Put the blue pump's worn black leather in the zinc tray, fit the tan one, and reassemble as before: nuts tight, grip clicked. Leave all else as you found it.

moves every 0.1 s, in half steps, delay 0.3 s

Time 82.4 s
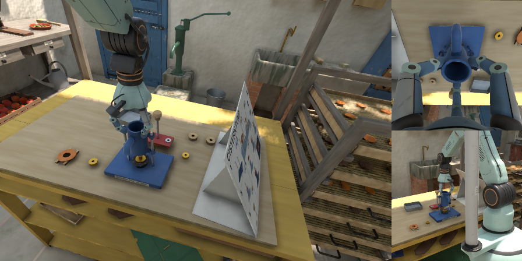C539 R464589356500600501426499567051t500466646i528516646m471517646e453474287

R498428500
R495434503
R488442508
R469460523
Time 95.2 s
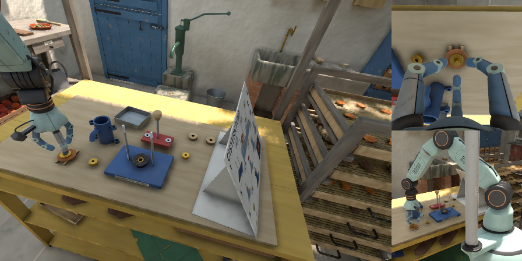C539 R398618360499600501426499567049t500467647i528516647m473516647e421493307

R573434504
R578440505
R584444506
R587446504
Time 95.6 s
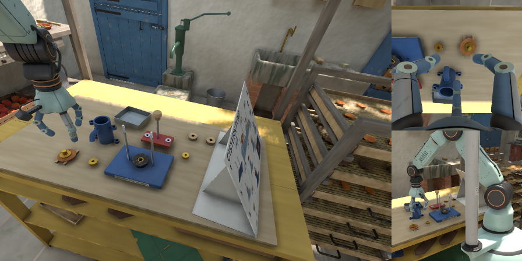C539 R411601361499600501426499567071t500456647i538522647m463522647e429483298

R589450505
R591454505
R595464506
R597476506
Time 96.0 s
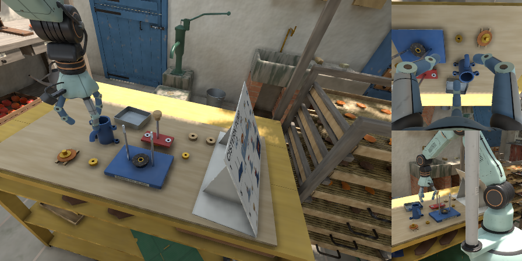C539 R430589362499600501426499567072t500456647i538522647m462522647e439476292

R597490506
R591498505
R577500504
R555500502
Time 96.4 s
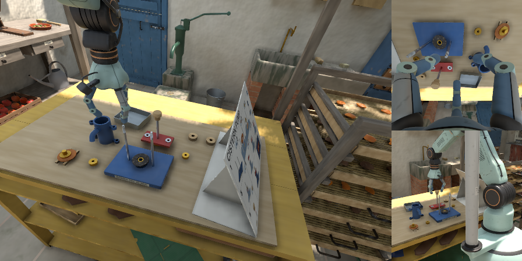C539 R451582363499600501426499567072t500456647i538522647m462522647e447474289

R528500501
R508500501
R502500500
hold
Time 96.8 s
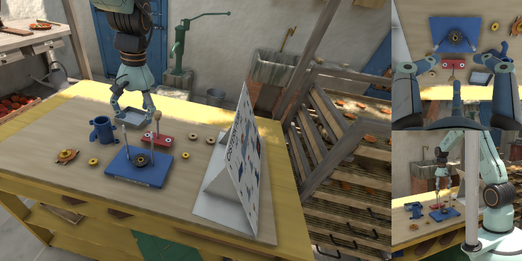C539 R465582364499600501426499567072t500456647i538522647m462522647e453475290

hold
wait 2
R494510478
R492522458
R493534462
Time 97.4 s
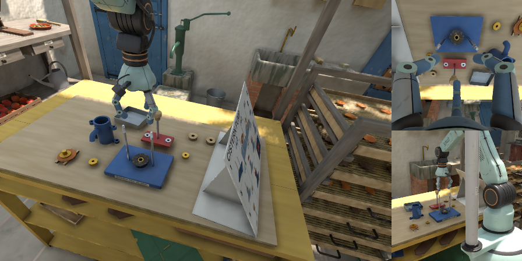C539 R466582364500600501426500567072t500456647i538522647m462522647e453475290

R495548475
R496568489
R498584498
R500592500
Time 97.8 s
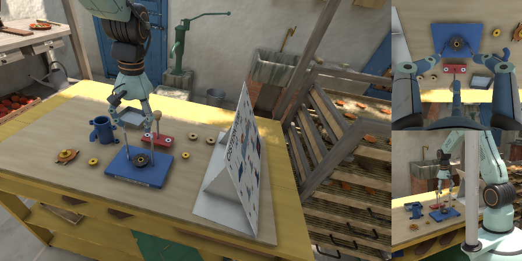C539 R465586358500600501426499567072t500456647i538522647m462522647e453474287

R500594500
R500588500
R500578500t500506500i495497500m505497500
R500566500t500502500i498499500m502499500
